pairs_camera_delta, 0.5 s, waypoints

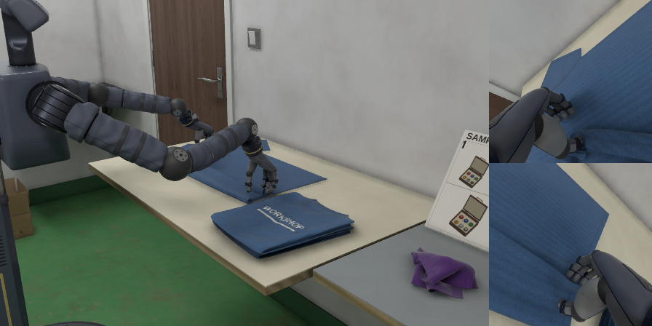R 38 86 1803, -21 97 15, 79 8 61, 39, tips 15 20 124, 21 74 125, 4 73 125, -12 74 121, -28 76 109. L -157 -55 2225, 5 94 35, -81 24 -53, 39, tips 15 -20 124, 21 -74 126, 4 -74 125, -12 -74 121, -28 -75 109. Base. Camera 1489, -2 -95 -32

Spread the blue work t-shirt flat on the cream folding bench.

R: position x=+19 y=-29 z=+4 rotation rx=+6.5 ry=+2.6 rz=-7.9 grip=-1 thumb thumb_x=+0 thumb_y=+0 thumb_z=+0 index index_x=+0 index_y=-1 index_z=+0 middle middle_x=+0 middle_y=+0 middle_z=+0 ring ring_x=+0 ring_y=+0 ring_z=+0 little little_x=+0 little_y=+0 little_z=+0 | L: position x=+42 y=-33 z=+24 rotation rx=+3.7 ry=+1.6 rz=-5.4 grip=-1 thumb thumb_x=+0 thumb_y=+0 thumb_z=+0 index index_x=+0 index_y=-1 index_z=+0 middle middle_x=+0 middle_y=+0 middle_z=+0 ring ring_x=+0 ring_y=+0 ring_z=+1 little little_x=+0 little_y=+1 little_z=+0 | base forward=+0 left=+0 turn_left=+0.0
